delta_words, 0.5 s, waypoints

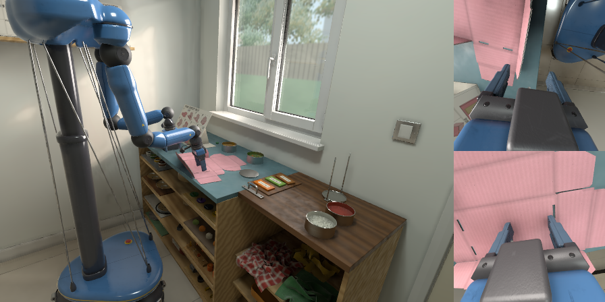R -124 578 1344, 19 98 10, 47 0 -88, 74. L -311 504 1435, 11 99 6, -87 12 -47, 78. Base. Camera 1416, 2 33 94, 100 -5 0

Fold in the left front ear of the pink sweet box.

R left 2 down 10 near 2 tipleft 1 close 1 L left 36 down 2 away 2 tipaway 0 close 8 B500500500
